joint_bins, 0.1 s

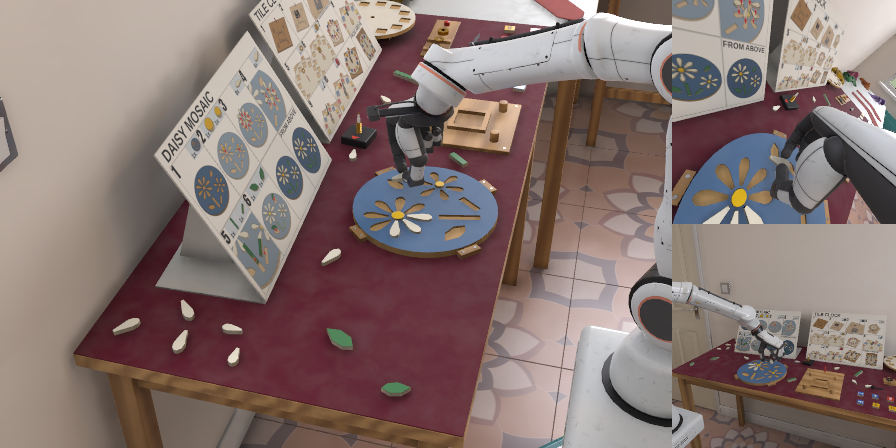R joints 25 2 115 -41 44 42, 531 -276 43, -3 5 -100, 52 -85 -6, 3, tips 25 47 155, 26 80 157, 9 62 97, -14 58 87, -31 57 79. Torso joints 321. Base. Camera 214 1032 969, 26 -75 -61, -95 -31 -3

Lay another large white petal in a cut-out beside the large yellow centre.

128 121 136 136 119 114 0 128 128 128 128 128 128 128 128 128 128 128 128 128 128 128 128 128 128 128
